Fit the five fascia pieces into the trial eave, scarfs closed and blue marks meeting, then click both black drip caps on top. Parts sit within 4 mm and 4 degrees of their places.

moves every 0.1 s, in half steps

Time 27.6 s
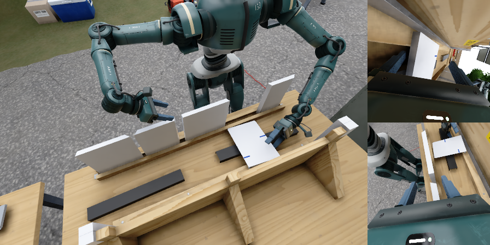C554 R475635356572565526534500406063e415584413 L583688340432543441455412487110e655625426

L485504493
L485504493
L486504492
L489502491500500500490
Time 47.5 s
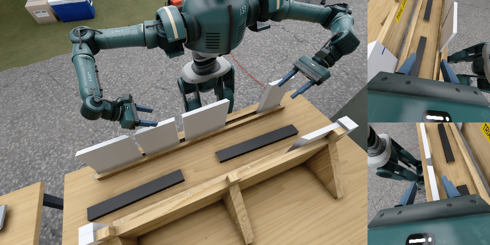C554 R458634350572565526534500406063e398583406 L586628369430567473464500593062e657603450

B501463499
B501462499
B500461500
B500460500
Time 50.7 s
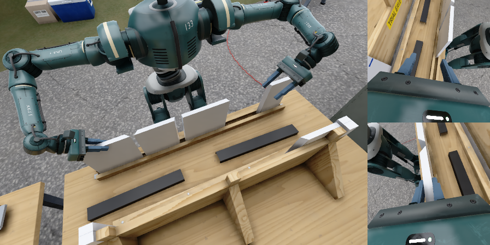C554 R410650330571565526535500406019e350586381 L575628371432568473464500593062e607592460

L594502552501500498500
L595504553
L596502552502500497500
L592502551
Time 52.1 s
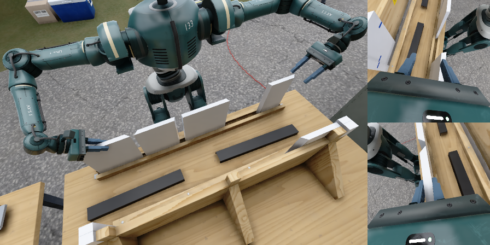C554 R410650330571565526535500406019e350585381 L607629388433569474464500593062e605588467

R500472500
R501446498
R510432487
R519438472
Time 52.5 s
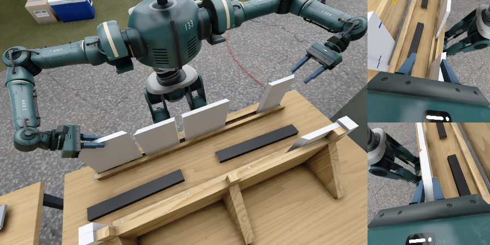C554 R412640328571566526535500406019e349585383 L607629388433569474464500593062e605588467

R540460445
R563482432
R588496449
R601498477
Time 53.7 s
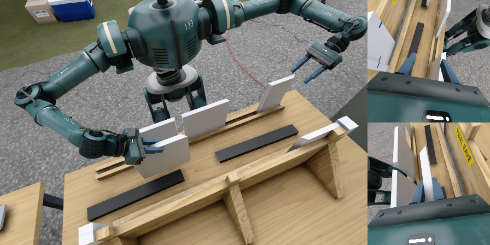C554 R472636319571565526535500406019e369598347 L607629388433569474464500593062e605588467

R608498505
R608498505
R608498505
R609498506
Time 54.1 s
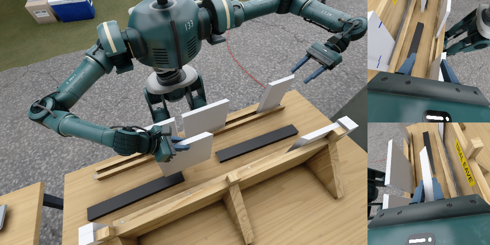C554 R495637320571565527535500406019e384601335 L607629388433569474464500593062e605588467

R609496506e589498453
R608498505
R608498505
R608498505
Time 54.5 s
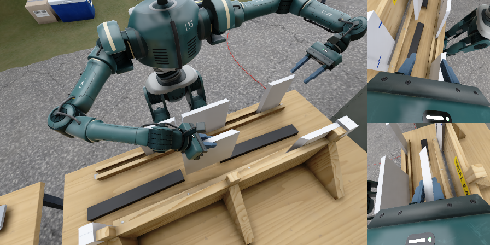C554 R518637322571565527535501406019e404602327 L607629388433569474464500593062e605588467

R608496505
R609496503
R609498503
R608498505
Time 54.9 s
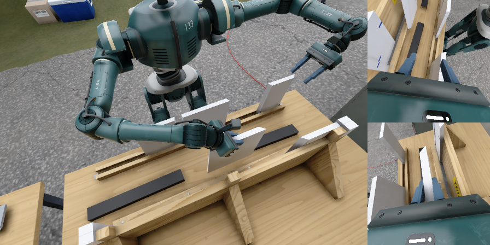C554 R541637323571565527535501406019e426602324 L607629388433569474464500593062e605588467

R606496503
R603496504
R584496502
R562498502
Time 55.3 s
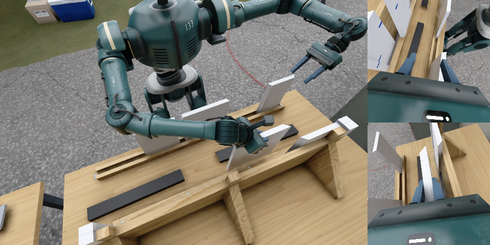C554 R561637324571565527535501406019e447602327 L608629388433569474464500593062e605588467

R531496499
hold
R498498496
hold
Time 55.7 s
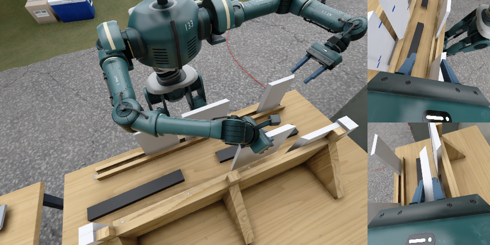C554 R563637324571565527535500406019e451602328 L607629388433569474464500593062e605588467

hold
hold
R506498479
R515500461
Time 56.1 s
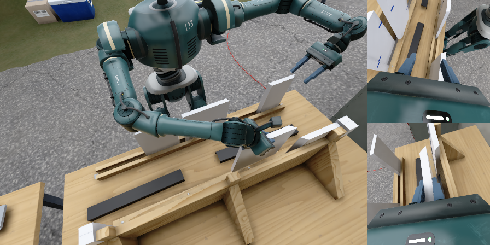C554 R564637321571565527535501406019e452602329 L607629388433569474464500593062e605588467

R517500455
R515500461
R511498466
R512498474
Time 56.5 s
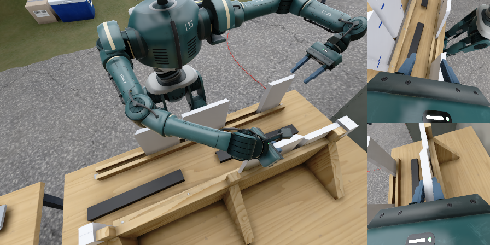C554 R567637313571565527535501406019e460602332 L607629388433569474464500593062e605588467

R516510489
R522522504
R527532508
R527530508
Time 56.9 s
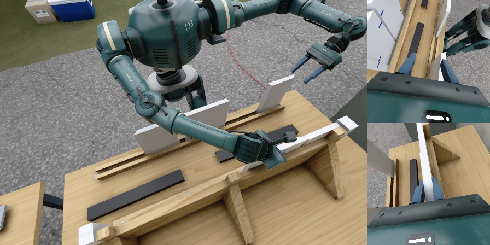C554 R572642314571565527535501406019e467603336 L607629388433569474464500593062e605588467

R522524507
R515516504500500497500
R509512502
R503512500
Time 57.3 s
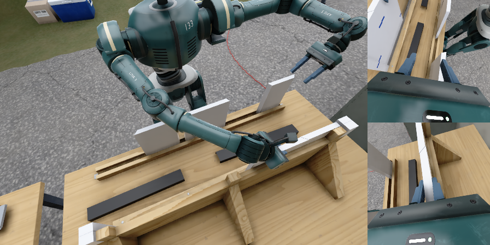C554 R574646315572564527535500406019e471604340 L607629388433569474464500593062e605588467

hold
R501510498
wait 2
R501510498500500500519
hold
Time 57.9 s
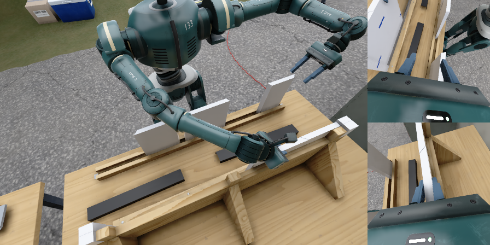C554 R574646315572564526534500406022e472604340 L607629389433569474464500593062e605588467

R502506501
hold
hold
hold
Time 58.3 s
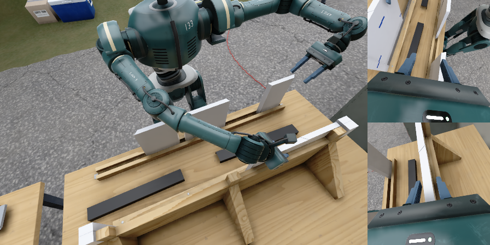C554 R574647315572564527534500406038e472605340 L607629388433569474464500593062e605588467

hold
hold
R500474500
R497446500 L496500499
R488426499499500502500 L473502492
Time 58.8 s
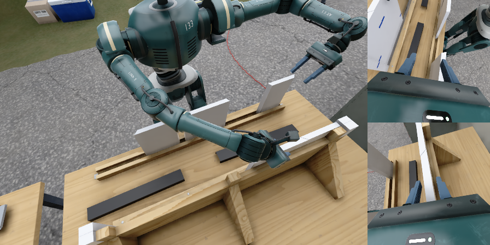C554 R574641315572564527535500406038e470602339 L607629388433569474464500593062e605588467

R473426499499500502503 L447502487
R441448498 L422504480
R410476499 L406504475
R392494500 L396506471
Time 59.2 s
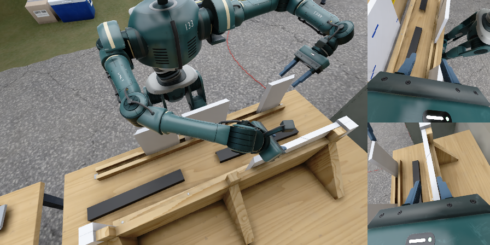C554 R563630315572565526534500406041e455599329 L592630384433569474464500593062e604587469

R388500502502500501503e377500463 L396504471
R390502501 L397504473
R392500500 L397504473
R392500500 L398504472
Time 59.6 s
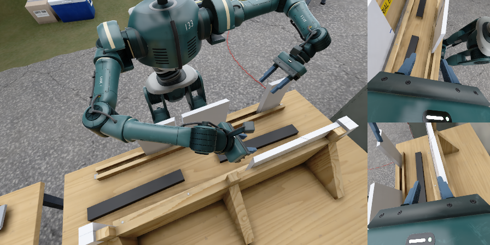C554 R540630315571565526534500406044e430599323 L571631379433570474464499593062e605588468

R392500500500498503503 L398504472
R392500500 L398504472
R392500500 L397506473497500500500
R392500500 L397504473e512530439
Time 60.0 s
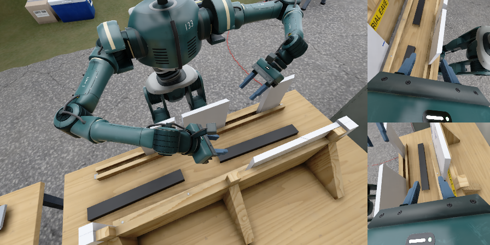C554 R518630315571566526534500406047e408599325 L549632373433570474464500593062e607594459

R390500501500500500504 L397504473
R392500500 L396504471500500500500
R392500500502498501500e414492540 L395506472
R392500500 L398504472
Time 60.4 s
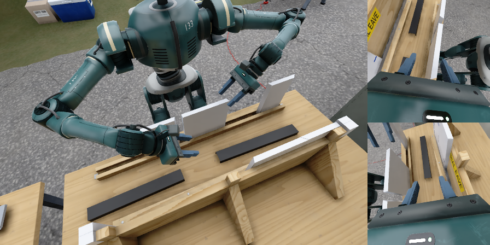C554 R495630315570566526534500406051e388599332 L527633367433570474464500593062e609601441

R392498500500500503503 L397504473
R392498500 L397504473
R393500498 L397504473
R393500498500498500500 L397506473
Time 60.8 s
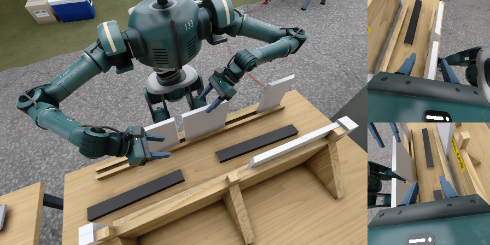C554 R472629315570567525534500406054e372597344 L506634362433570475464500593062e604609417

R393500501500498500504 L397506473e444520389
R393498501 L397504473e434516393
R393498501 L398504472e427514401
R392498500500500503500 L397504473
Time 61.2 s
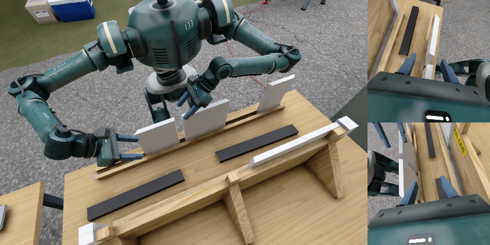C554 R449629315570567525535499406058e361594356 L484635356433570475464500593062e590613395

R392498500500500503503 L403506475
R392500500 L419504480
R397500499 L443502486
R417498499 L471500492
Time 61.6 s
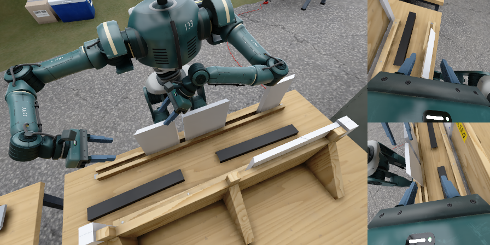C554 R427629315569568525534500406061e355590367 L467636352433570475464500593062e575615381

R442498500
R469500501
hold
L500500500
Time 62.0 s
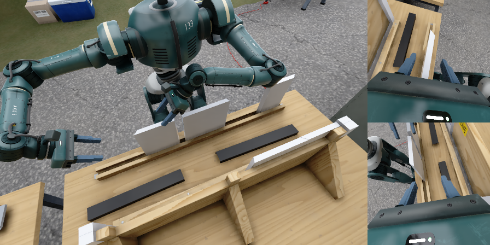C554 R419628315569568525535500406061e353589371 L466636351433570474464500593062e574615381

hold
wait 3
R501500498
R501502498
hold
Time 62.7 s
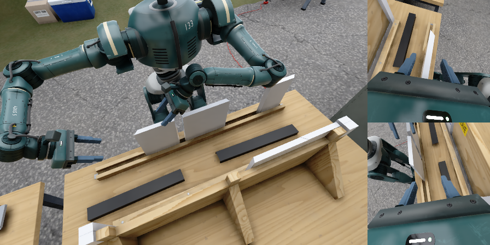C554 R419629314569568525535500406061e353589370 L466636351433570474464500593062e574615381

hold
hold
L502522501500500500491
L503546502499500502487
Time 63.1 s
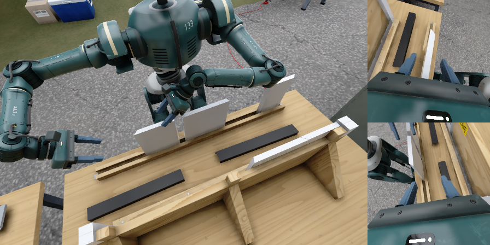C554 R419629314569568525535500406061e353589370 L466639351433570475464500593057e574616381

L503558502
L502554501500500500493
L499548502
L500542500
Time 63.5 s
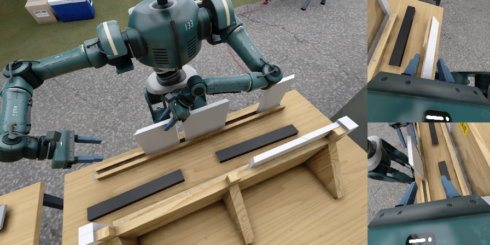C554 R419629314569568525535500406061e353589370 L466650352433569474464500593046e575623385

L502526501
hold
L500500500
L500500500498500499460
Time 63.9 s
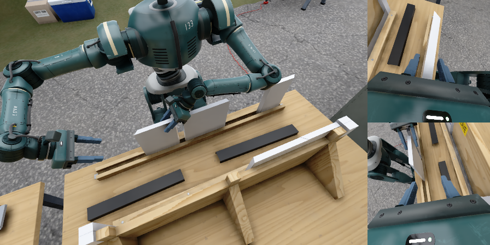C554 R419629314569568525535500406061e353589370 L466652352433569474464500593046e575624386

L500500500498500499460
L500500500500500500460
L500498500500500500465
hold
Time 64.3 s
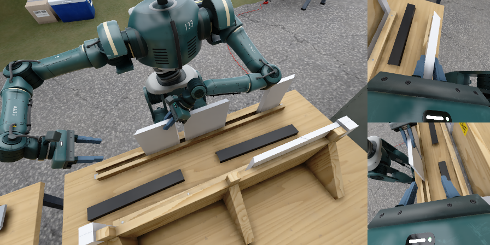C554 R419629314569568525535500406061e353589370 L466652352433570474464500593019e575624386

hold
hold
hold
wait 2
L501498496
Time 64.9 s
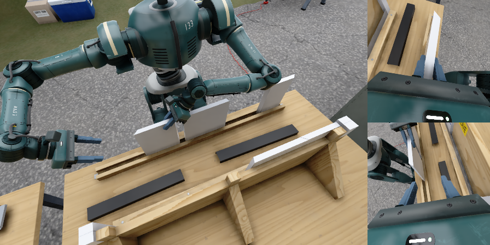C554 R419629314569568525535500406061e353589370 L466652352433570475464500593019e575624386

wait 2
L501498498497500500500
hold
L501494498
L501472498e503480490
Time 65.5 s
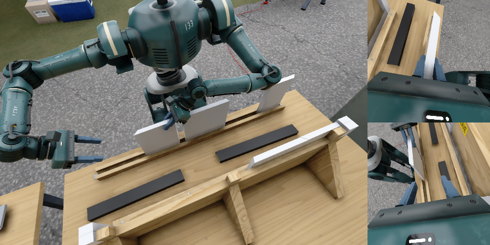C554 R419629314569568525535500406061e353589370 L466651352433570475464499593019e575624386

L502448497
L507434488
L516436472
L534456450
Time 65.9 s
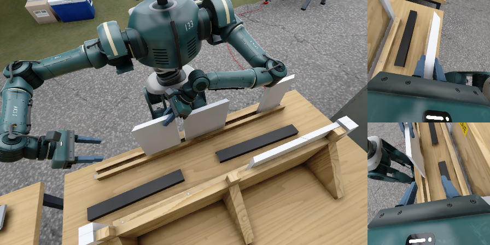C554 R419629314569568525535500406061e353590370 L469639348433570475465500594019e576617383

L553480428
L574494423
L586498435
L593500445
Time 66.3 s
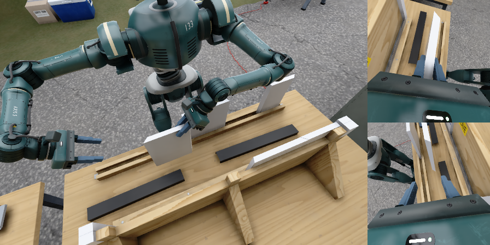C554 R419629314569568525535500406061e353590370 L484638333433569475465500594019e582613387

L594498451
L595500452
L595498452
L596498451
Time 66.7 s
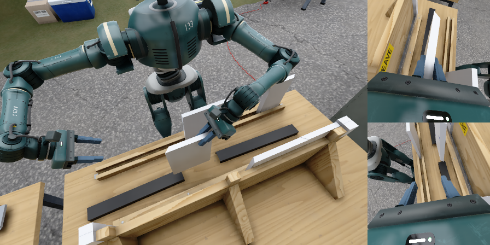C554 R419629314569568525535500406061e353590370 L504638323433569475465500594019e589613393

L594498451
L595500452
L591498454
L575496462
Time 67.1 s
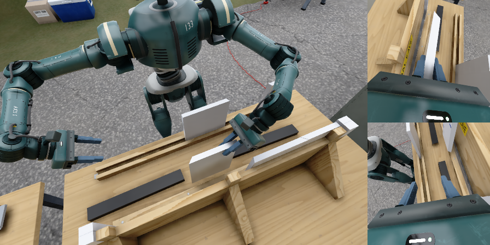C554 R419629314569568525535500406061e353590370 L524638313432569474465500594019e591612395

L554498473
L527498485
L508498496
hold
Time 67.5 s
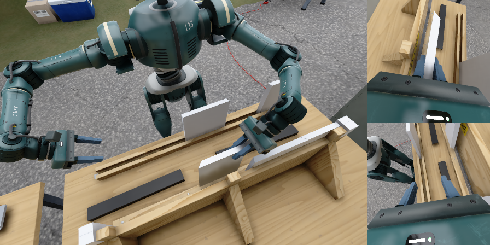C554 R419629314569568525535500406061e353590370 L529638310433569474464501593019e591611395

hold
L500498500
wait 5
L499498502
hold
hold
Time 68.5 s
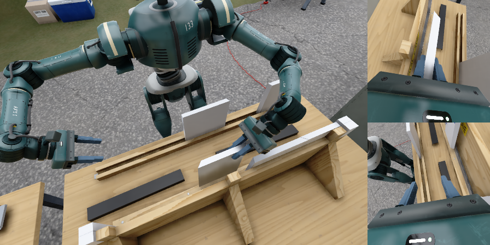C554 R419629314569568525535500406061e353590370 L528638311433569474464501593019e591611395

hold
L505498484
L511496466
L512494461498498503500
